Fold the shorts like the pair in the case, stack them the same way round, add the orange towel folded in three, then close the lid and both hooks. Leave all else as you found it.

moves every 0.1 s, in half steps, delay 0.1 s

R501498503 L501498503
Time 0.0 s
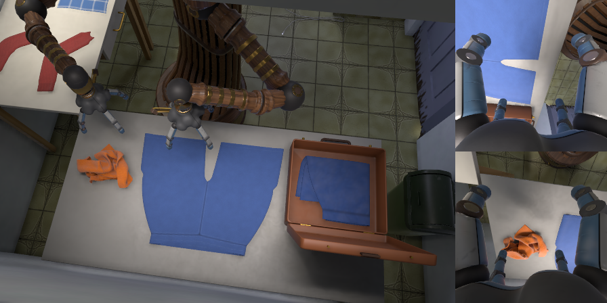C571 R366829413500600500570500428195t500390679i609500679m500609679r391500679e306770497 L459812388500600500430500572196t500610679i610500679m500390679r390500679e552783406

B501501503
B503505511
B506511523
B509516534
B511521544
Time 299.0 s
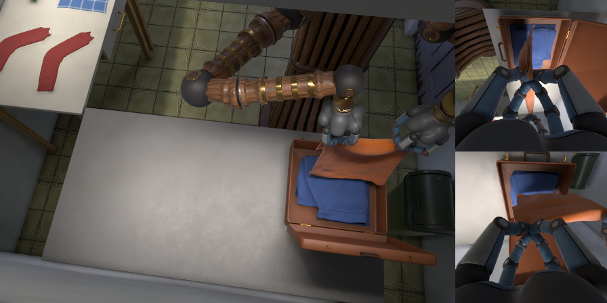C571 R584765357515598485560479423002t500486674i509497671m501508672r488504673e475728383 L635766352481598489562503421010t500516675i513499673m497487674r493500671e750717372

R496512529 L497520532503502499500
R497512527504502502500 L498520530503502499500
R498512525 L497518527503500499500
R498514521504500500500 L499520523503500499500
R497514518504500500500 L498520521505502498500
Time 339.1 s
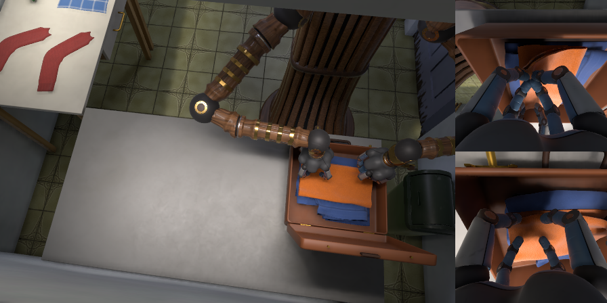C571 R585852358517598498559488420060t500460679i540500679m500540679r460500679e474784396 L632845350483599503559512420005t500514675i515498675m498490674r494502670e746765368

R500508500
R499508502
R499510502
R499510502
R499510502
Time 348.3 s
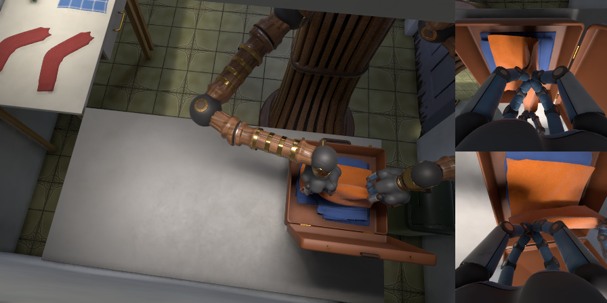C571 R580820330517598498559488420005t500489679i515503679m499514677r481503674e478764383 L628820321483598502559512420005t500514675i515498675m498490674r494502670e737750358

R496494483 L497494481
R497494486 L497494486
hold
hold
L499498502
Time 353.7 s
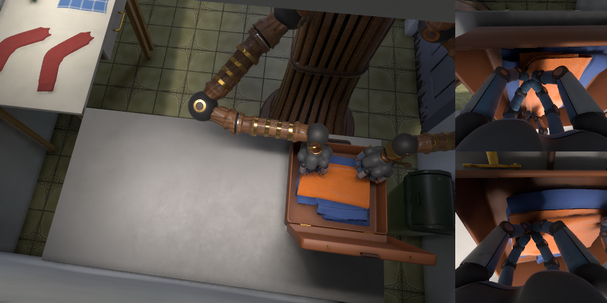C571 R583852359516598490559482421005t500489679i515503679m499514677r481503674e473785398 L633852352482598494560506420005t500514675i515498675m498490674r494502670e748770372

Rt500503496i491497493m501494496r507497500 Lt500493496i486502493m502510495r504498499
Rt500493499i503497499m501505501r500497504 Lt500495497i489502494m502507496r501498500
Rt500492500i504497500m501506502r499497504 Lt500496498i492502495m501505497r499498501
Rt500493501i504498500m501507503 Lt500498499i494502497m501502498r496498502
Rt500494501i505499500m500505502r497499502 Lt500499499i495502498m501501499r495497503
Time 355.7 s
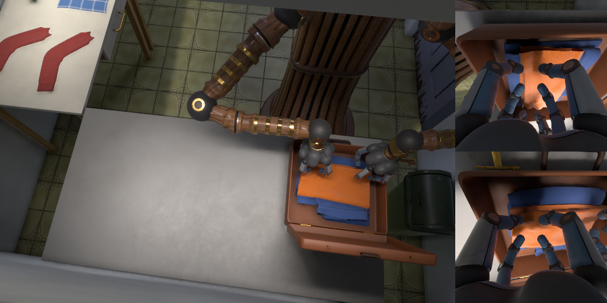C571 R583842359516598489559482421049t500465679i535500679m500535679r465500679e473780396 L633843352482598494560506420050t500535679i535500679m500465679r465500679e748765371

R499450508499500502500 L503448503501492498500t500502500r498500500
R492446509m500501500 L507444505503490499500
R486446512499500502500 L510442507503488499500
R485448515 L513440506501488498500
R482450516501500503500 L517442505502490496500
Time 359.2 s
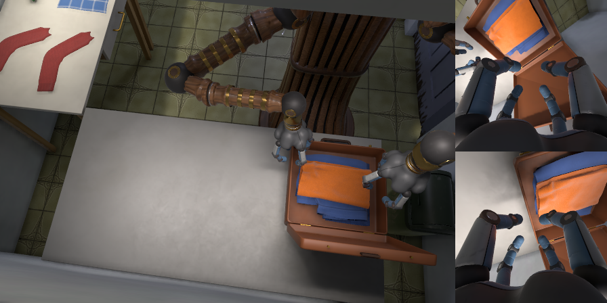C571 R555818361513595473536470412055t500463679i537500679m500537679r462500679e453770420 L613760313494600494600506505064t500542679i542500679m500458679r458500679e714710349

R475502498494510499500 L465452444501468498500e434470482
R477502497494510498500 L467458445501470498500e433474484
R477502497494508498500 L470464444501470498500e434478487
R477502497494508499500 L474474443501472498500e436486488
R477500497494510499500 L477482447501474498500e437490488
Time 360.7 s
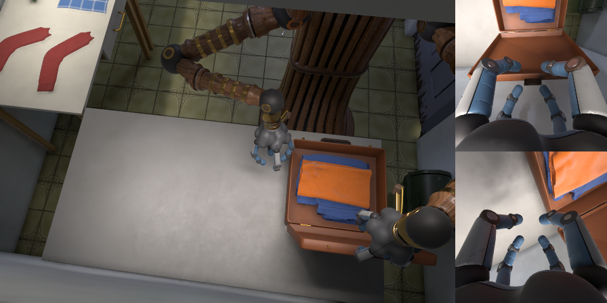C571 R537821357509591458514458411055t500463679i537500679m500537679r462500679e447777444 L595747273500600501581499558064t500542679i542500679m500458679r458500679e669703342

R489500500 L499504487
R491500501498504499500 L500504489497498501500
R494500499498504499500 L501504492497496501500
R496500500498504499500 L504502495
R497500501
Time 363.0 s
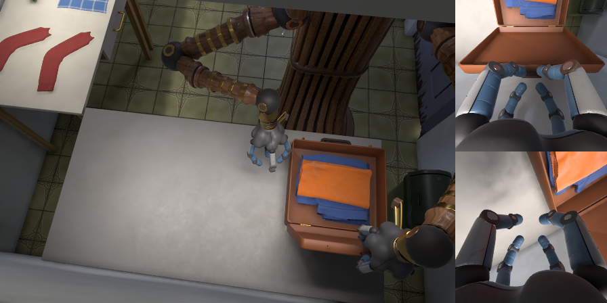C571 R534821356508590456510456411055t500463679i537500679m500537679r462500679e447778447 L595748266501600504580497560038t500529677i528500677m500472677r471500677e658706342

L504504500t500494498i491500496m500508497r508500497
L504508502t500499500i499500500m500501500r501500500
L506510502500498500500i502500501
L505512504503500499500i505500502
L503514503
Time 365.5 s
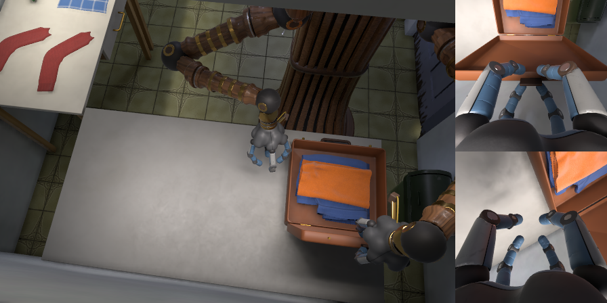C571 R535821356508590456510456411055t500463679i537500679m500537679r462500679e447778447 L596753274501600507579495561041t500530679i531501679m500470679r470500679e669707341

L508494536497500501500i499500500
L508494536496500500500e533490505
L508494538495500502500
L508494538495500502500
L507494540495500502500
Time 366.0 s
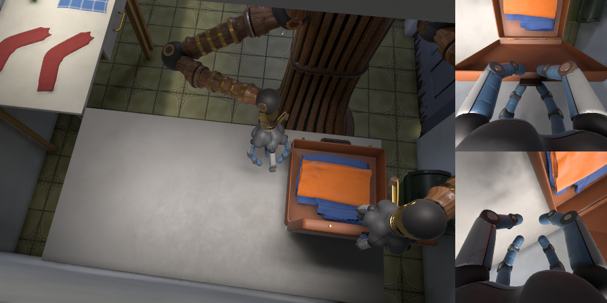C571 R535821356508590456510456411055t500463679i537500679m500537679r462500679e447778448 L597752283500600503579498561040t500530679i530500679m500470679r470500679e681704342

L509496541495500502500
L509496541495500502500r501500500e532492507
L508498543495500502500
L509500545493502501500
L508500543493502501500
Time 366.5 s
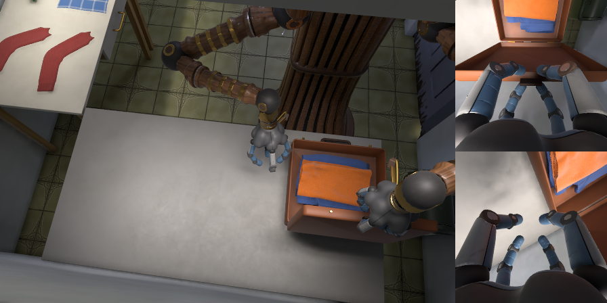C571 R535821356508590456510456411055t500463679i537500679m500537679r462500679e447778448 L599751293499600497579503561040t500530679i530500679m500471679r470500679e689702344

L508502543493500501500
L508504543493500501500e527492509
L509504541493500501500
L507506540495500502500r500500501
L507506540495500502500m500499501r499499501
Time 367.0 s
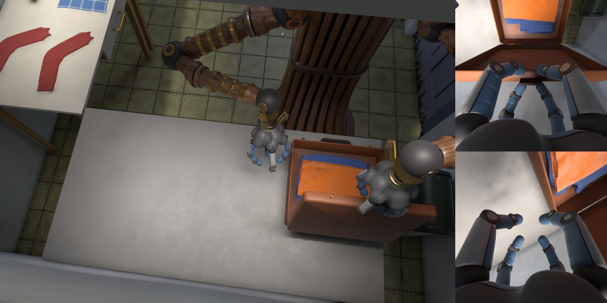C571 R535821356508590456510456411055t500463679i537500679m500537679r462500679e447778448 L600752305498599487579509560040t500530679i530500679m500471678r471500679e700699348

L508508538495500502500r499499501
L507510535495500502500e518496508
L507510535495500502500
L507512534495500502500r498499501
L506512531496500500500m499498501e511520496
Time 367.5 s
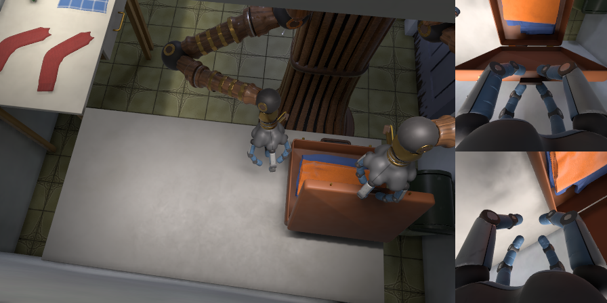C571 R535821356508590456510456411055t500463679i537500679m500537679r462500679e447778448 L602753314497598480579515559040t500530679i530500679m500471679r471501679e706697350

L505512528496500500500r498498501e507538488
L506512527496500500500e507532490
L505512524496500500500r498498501e506514496
L506512522497500501500
L505512519497500501500
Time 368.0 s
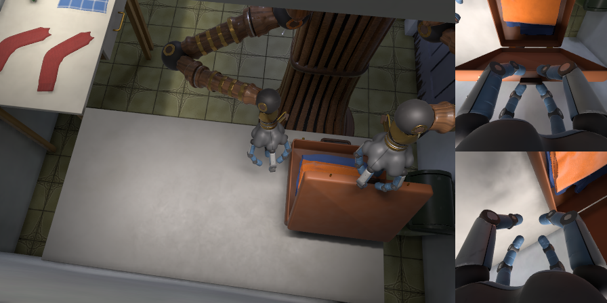C571 R535821356508590456510456411055t500463679i537500679m500537679r462500679e447778447 L602755321497597474579518559040t500530679i530500679m500471679r471500679e708701349

L506512518
L504510515498502499500r497498501
R502500501 L503510512
L502510510500500500500m500498501
hold
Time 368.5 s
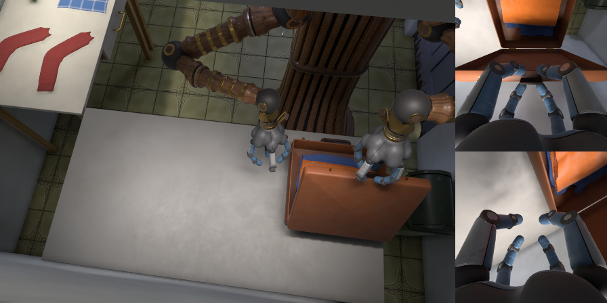C571 R535821356508590456510456411055t500463679i537500679m500537679r462500679e447779447 L603757326496596471579521557040t500530679i530500679m500471679r470500679e709701350

Lm500497501
hold
hold
L504504502497500501500
L504504506495502502500m500496502r497497502
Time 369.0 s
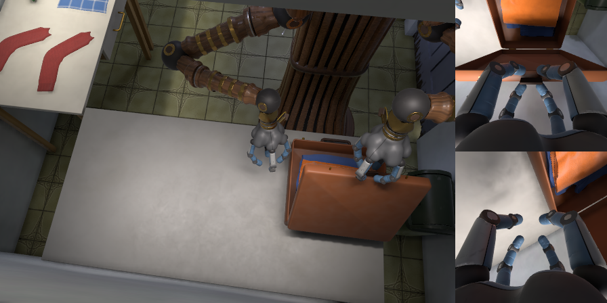C571 R534821356508590456510456411055t500463679i537500679m500537679r462500679e447779447 L603757326496595470579522557040t500530679i530500679m500471678r471500678e710701350

L504504511490502502500r497498502
L504504515488500502500
L504506517484500502500e506488507
L505506519484500502500
L504504521486500503500m501500500e504504500
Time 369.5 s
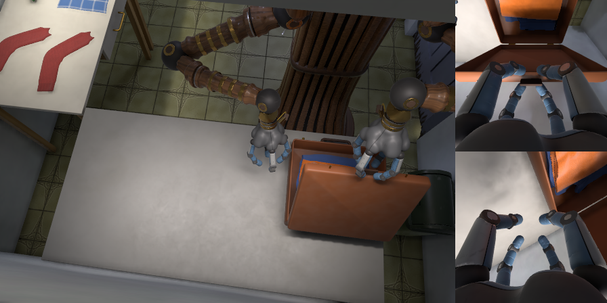C571 R534821356508590456510456411055t500463679i537500679m500537679r462500679e447778448 L604758330494591458579530554043t500530679i530500679m500468680r469498680e712698352

L505504519488500502500m500501499r500501500e503518493
L506504518490500502500t500499499i500499500m500502499r502502499e498524490
L504506515493500501500m500502499e498522490
L503504512494500499500e497514492
L502502510496500500500
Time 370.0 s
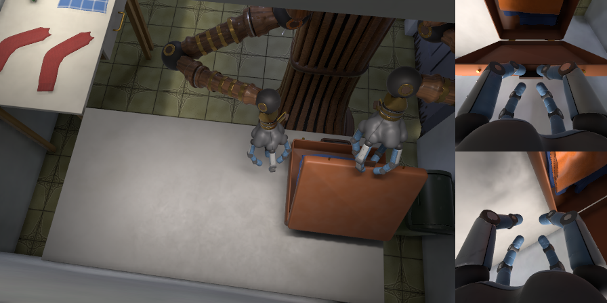C571 R535821356508590456510456411055t500463679i537500679m500537679r462500679e447779448 L604760333493587451578535551041t500530679i530500679m500469679r470500679e712702351

L502500505497500501500
L503500503
hold
hold
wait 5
L503500499
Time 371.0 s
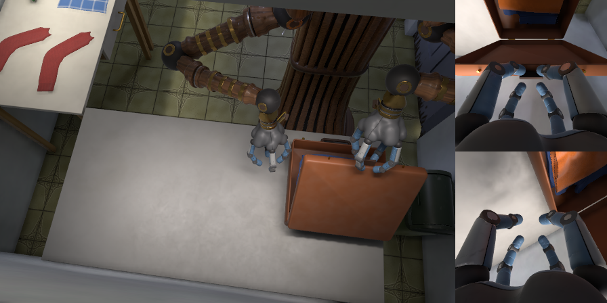C571 R535821356508590456510456411055t500463679i537500679m500537679r462500679e447779448 L604760334493586449578536550041t500530679i530500679m500470679r470500679e711702350

hold
L503498499 B498500500
L502498496t500500501 B497500500
L502498496 B497500500
L502498496 B496501500
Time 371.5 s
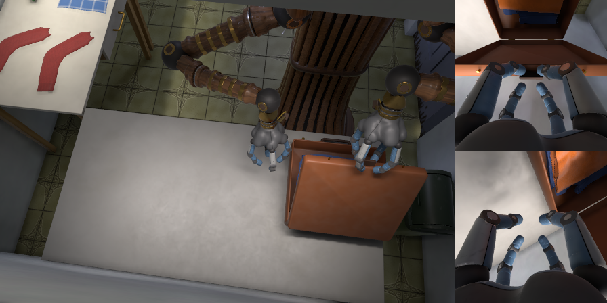C571 R535821357508590456510456411055t500463679i537500679m500537679r462500679e448779448 L604760334493586449578536550041t500530680i530500679m500470679r470500679e712703351

L501500494 B495501500
L501500492t500499499 B494501500
L500498489 B494500500
L498498488 B493500500
L499498487 B492501500
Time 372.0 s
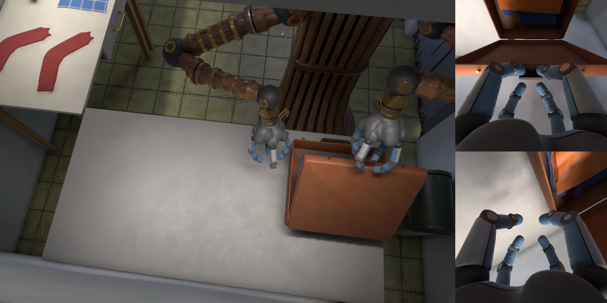C571 R535821360508590456510456411055t500463679i537500679m500537679r462500679e448779451 L604760334493586450578536551040t500530679i530500679m500470679r470500679e712703353

L499498487 B491501500
L500498485 B491501500
L498498484 B490501500
L497498481t500501500 B490501499
L497498481e496500498 B489501499
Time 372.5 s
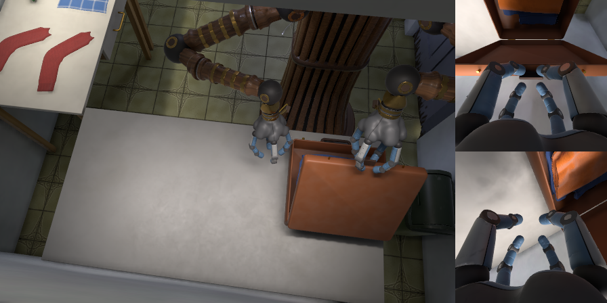C571 R537821365508590456510456411055t500463679i537500679m500537679r462500679e450779457 L604760334493586450578536550041t500530679i530500679m500470679r470500679e713705358

L497498481 B488501500
L498498480t500499500 B487501500
L499498478 B487501500
L497500477 B487502500
L495500476 B486502500
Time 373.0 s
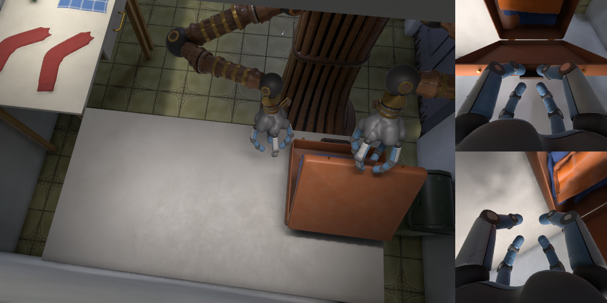C571 R538821371508590456510456411055t500463679i537500679m500537679r462500679e451779462 L604760334493586450578536551041t500530679i530500679m500470679r470500679e713705363

L496498474 B486502500
L498498475 B485501500
L496498474e493502497 B485501500
L496498474e493500497 B484501500
L497498472 B484502499
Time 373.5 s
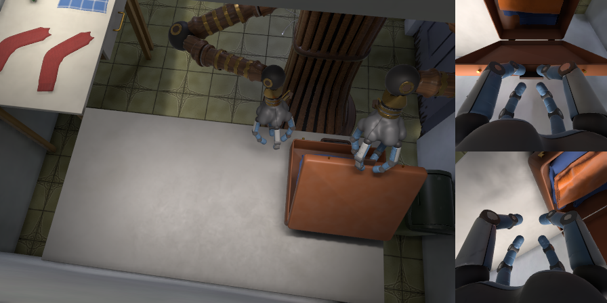C571 R540821380508590456510456411055t500463679i537500679m500537679r462500679e453778472 L604760334493586450578536551041t500530679i530500679m500470679r470500679e713706371

L497498472t500499499 B484502499
L495498472 B484502500
L496498470 B483502500
L496498470 B483502500
L496498470 B483501500
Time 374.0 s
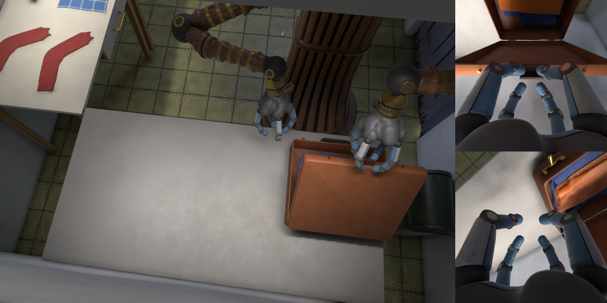C571 R542821389508590456510456411055t500463679i537500679m500537679r462500679e455778481 L604760335493586450578536550040t500529678i530500679m500470679r470500679e713708379

L496498470e489504495 B483501500
L496498470e488500497 B483502500
L495498472 B483502499
L496498470 B483502499
L496498470 B483502500
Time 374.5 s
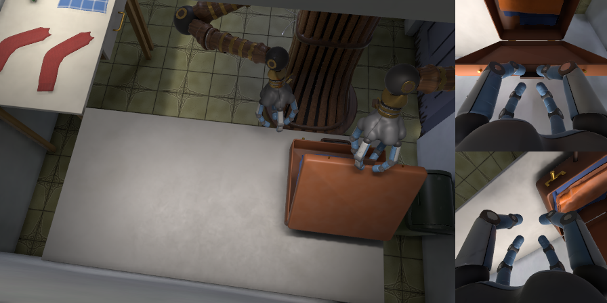C571 R544821398508590456510456411055t500463679i537500679m500537679r462500679e457779490 L604760335493586450579536550040t500530678i530500679m500470679r470500679e712709386

L496498470 B483501500
L496498470t500500501 B483501500
L495498472 B483502500
L495498472e485500496 B483502500
L497500471 B483502500
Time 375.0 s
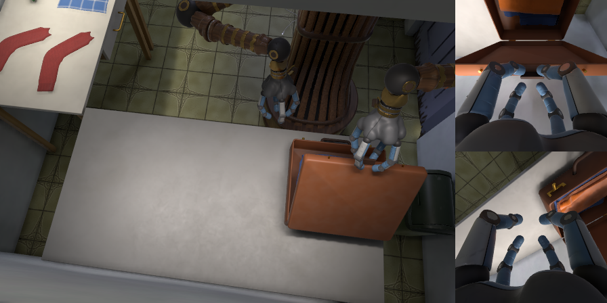C571 R546821406508590456509456411055t500463679i537500679m500537679r462500679e459779498 L604760335493586450579536550041t500530679i530500679m500470679r470500679e711711392

L497498472 B484502500
L497498472t500500499 B484501499
L497498472 B485501499
L493498475 B485502500
L495498476 B485502500
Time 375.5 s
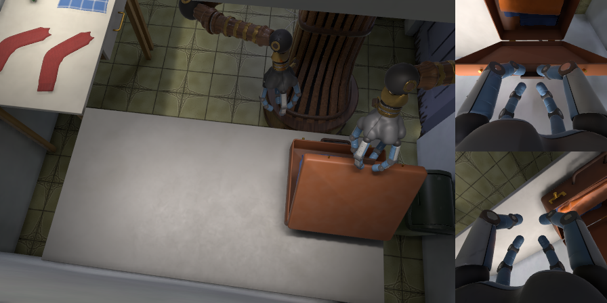C571 R548821416508590456509456411055t500463679i537500679m500537679r462500679e462779508 L604760336493586450579536550041t500530679i530500679m500470679r470500679e708712401

L499498476t500499500 B486501500
L499498478 B486501500
L495498476e482500497 B487501500
L496498479 B487501500
L498496480 B488501500
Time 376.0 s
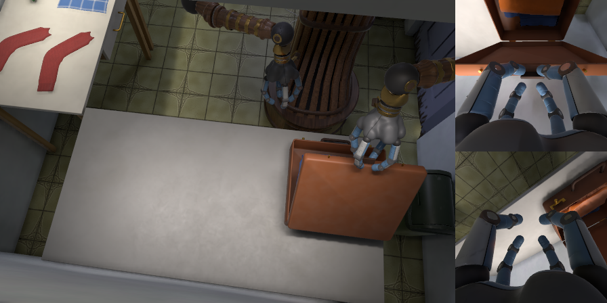C571 R550821423507590456509456411055t500463679i537500679m500537679r462500679e463779515 L604760336493586450579536550041t500530679i530500679m500470679r470500679e706712408

L497498481 B488501500
L499498482 B489501500
L499498482t500499499 B490501500
L498498484 B491501499
L497498486 B491501499
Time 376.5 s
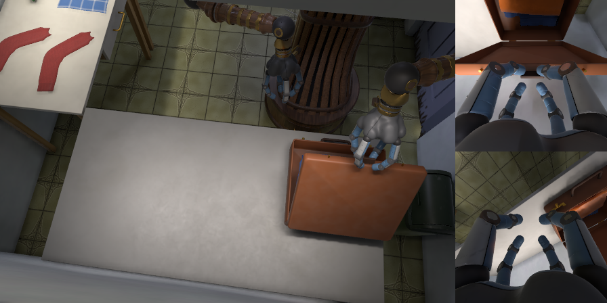C571 R551821429507590456509456411055t500463679i537500679m500537679r462500679e464779520 L604760336492586450579536550041t500530679i530500679m500470679r470500679e705713412

L499498487 B492501500
L500498489t500499500 B492501500
L500498489 B493501500
L499498491 B494501500
L501498492 B495501500
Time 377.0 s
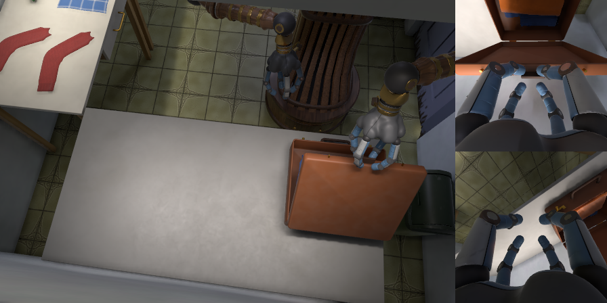C571 R552821433507590456509456411055t500463679i537500679m500537679r462500679e466779525 L604760336492586450579536550040t500530679i530500679m500470679r470500679e703714416

L501498492 B496500500
L502498496 B496500500
L501498498
L502498501 B498500500
L503498499
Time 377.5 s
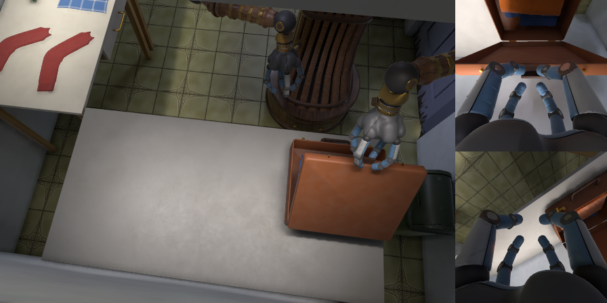C571 R553821435507590456509456411055t500463679i537500679m500537679r462500679e466779527 L604760337492586450579536550040t500530679i530500679m500470679r470500679e702715417

hold
hold
hold
L505502509498500499500
L505506513496498500500
L506508516
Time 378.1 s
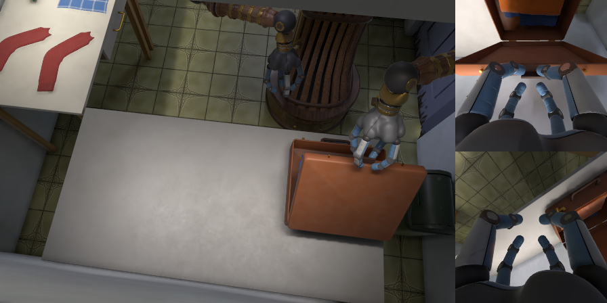C571 R553821435507590456509456411055t500463679i537500679m500537679r462500679e466779527 L604761337493586449579537550040t500529679i530500679m500470679r470500679e703715418

L508510517497500501500
L508512517497500501500t500500501
L507514518496500500500
L508514523
L507516525496500500500
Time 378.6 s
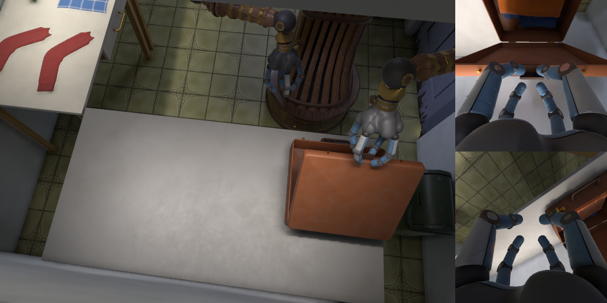C571 R553821435507590456509456411055t500463679i537500679m500537679r462500679e466779527 L605764341492584446578539549040t500529679i530500679m500470679r470500679e707716418

L507518525496500500500
L509518525496500500500t500501500e514504502
L508520527496500500500t500501499e514504502
L507522529495500502500e513508501
L507524529495500502500
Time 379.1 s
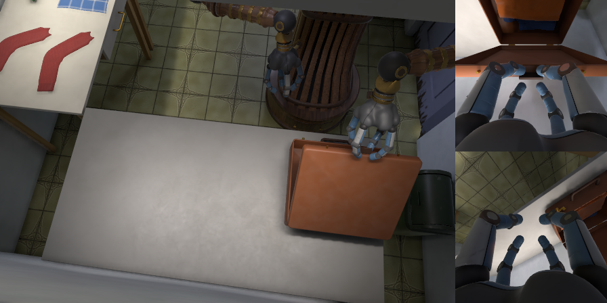C571 R552821435507590456509456411055t500463679i537500679m500537679r462500679e466779527 L606769348492581442578541547041t500530679i530500679m500470679r470500679e712718418

L508524532495500502500
L508526532496500500500
L507528534494500499500
L507530534493500501500
L506532533493500501500i499500500
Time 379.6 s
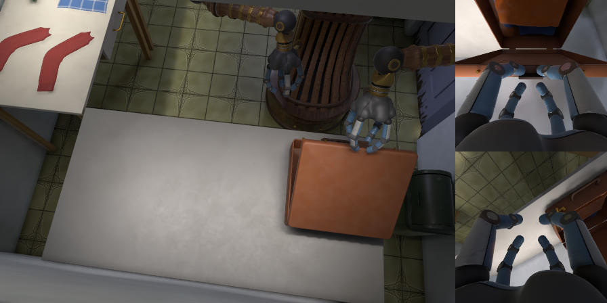C571 R553821435507590456509456411055t500463679i537500679m500537679r462500679e466779527 L607777357491577437578545545041t500530679i530500679m500470679r470500679e717721419

L506532533493500501500t500499501e509514499
L507534534493500501500i499500500e504512500
L508536532491500501500
L506536531491500501500
L506538531493500501500
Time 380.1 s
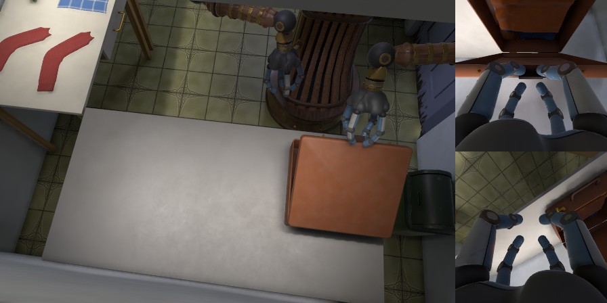C571 R553821435507590456509456411055t500463679i537500679m500537679r462500679e466779527 L609786365490572432577549541040t500530679i530500679m500470679r470500679e719726419

L507540529493500501500t500499499
L505540528493500501500e497524497
L505540528493500501500e493522497
L505540528491500501500t500500499e497524497
L506542527491500501500
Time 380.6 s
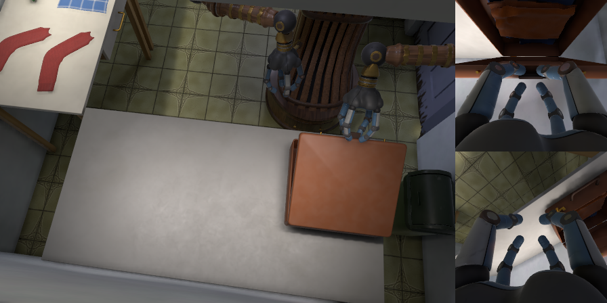C571 R553821435507590456509456411055t500463679i537500679m500537679r462500679e466779527 L610798373490567427576552538041t500530679i530500679m500470679r470500679e719733418

L505540524493500501500i499499499
L506540522493500501500
L506540522493500501500t500499500e493528497
L504540521493500501500e490528498
L505540519494500499500e490532498
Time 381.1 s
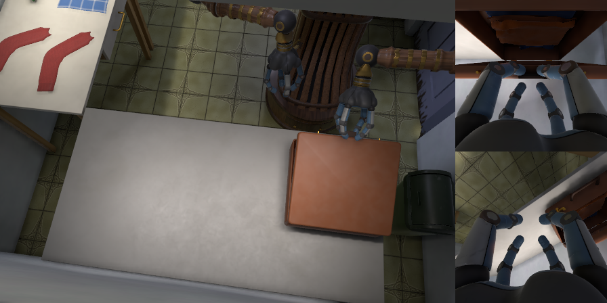C571 R553821435507590456509456411055t500463679i537500679m500537679r462500679e466778527 L610809378489562422576556533041t500530679i530500679m500470679r470500679e718741417

L506540518494500499500t500499500i498499500e490528498
L504538517493500501500
L503536514493500501500
L503534512493500501500
L504532511493500501500
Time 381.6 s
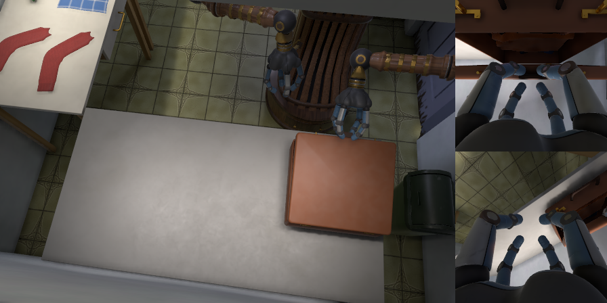C571 R553821435507590456509456411055t500463679i537500679m500537679r462500679e466779527 L611820382489556418576558530041t500530679i529500679m500470679r470500679e715749417

L504532511t500498499e491522501
L504532511496500500500e489520500
L503528508496500500500i499500499e489518500
L503526508496500500500
L503522508496500500500
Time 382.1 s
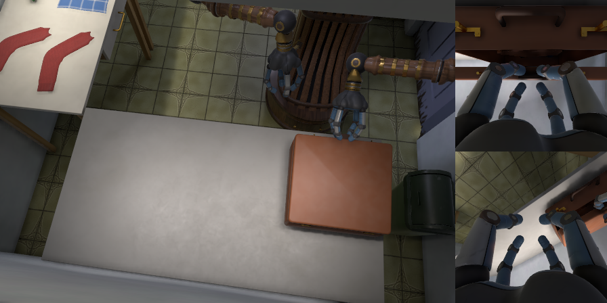C571 R553821435507590456509456411055t500463679i537500679m500537679r462500679e466779527 L611828384488553416575560527040t500530679i529500679m500470679r470500679e713754417

L504522506496500500500t500499500
L502518505
L502516505497500501500
L503512503
L503510503497500501500
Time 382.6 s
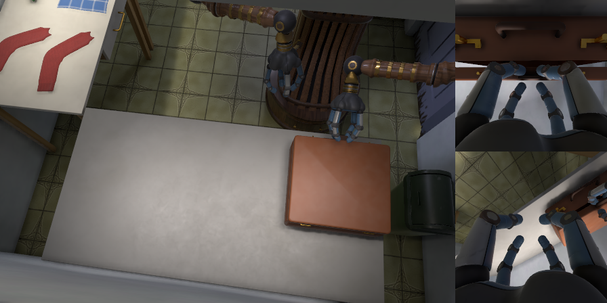C571 R553821435507590456509456411055t500463679i537500679m500537679r462500679e466779527 L611834384488550414575561525040t500530679i529500679m500470679r470500679e712759418

L501506503
hold
Li500499500
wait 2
L504498502
L504500502
L502504501t500500499
L501504503
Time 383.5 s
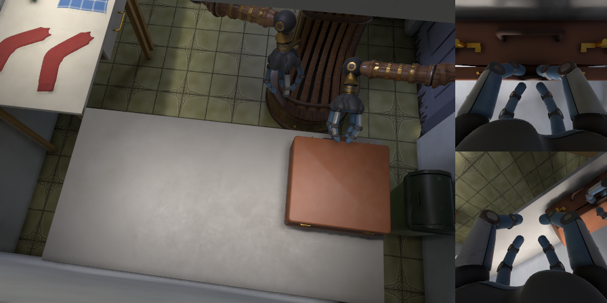C571 R553821435507590456509456411055t500463679i537500679m500537679r462500679e466779527 L611836385488549413575562524040t500529679i530500679m500470679r470500679e711762418

L501504503e496498498
L504504502
L504502502t500499500
L501502503
L501502503i500501500
